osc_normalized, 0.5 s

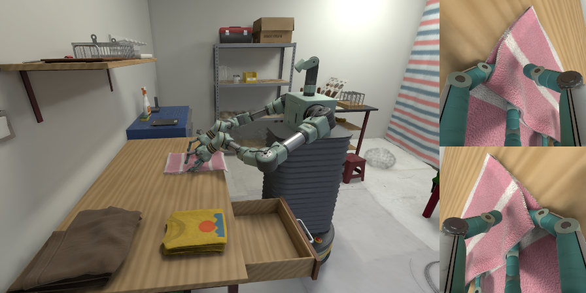R 714 -66 807, 76 11 -64, -63 -9 -77, 33, tips 0 -24 147, 21 12 147, -21 12 147. L 719 108 808, 76 -10 -64, 64 -9 77, 32, tips 0 24 147, 20 -12 146, -21 -12 147. Base. Camera 648 1193 1379, -8 -92 -39, -100 10 -1

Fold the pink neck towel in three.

[-0.246, 0.012, 0.026, -0.003, -0.009, 0.001, 0.28, 0.000, -0.044, 0.000, 0.038, 0.022, 0.000, -0.040, 0.023, 0.001, -0.285, 0.008, 0.028, -0.005, -0.010, 0.007, 0.29, 0.000, 0.044, 0.000, 0.040, -0.023, 0.001, -0.043, -0.027, 0.000, 0.000, 0.000, 0.000]
